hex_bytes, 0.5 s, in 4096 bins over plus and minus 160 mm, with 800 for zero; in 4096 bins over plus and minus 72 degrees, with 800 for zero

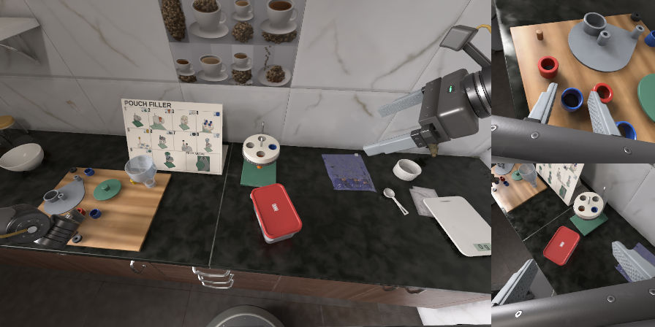R 255 242 303, -50 77 40, 54 -9 84, 110. L -630 668 310, -60 67 43, 58 0 82, 46. Base. Camera 708, 0 75 66, 100 0 0

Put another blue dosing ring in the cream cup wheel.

8008008008008008000007FD7FD803800800800F2D800800800
